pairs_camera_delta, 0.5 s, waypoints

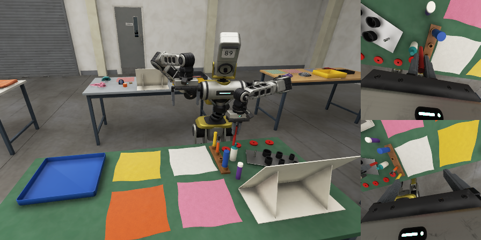R 26 -87 986, -1 90 44, -99 4 -10, 110. L 296 65 1054, -2 89 45, -99 4 -13, 13. Base. Camera 738, 1 -90 -44

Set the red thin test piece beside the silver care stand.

R: position x=+0 y=+0 z=+0 | L: position x=+197 y=+9 z=-17 rotation rx=+0.1 ry=+0.0 rz=-0.1 grip=-13 | base forward=+0 left=+0 turn_left=+0.0
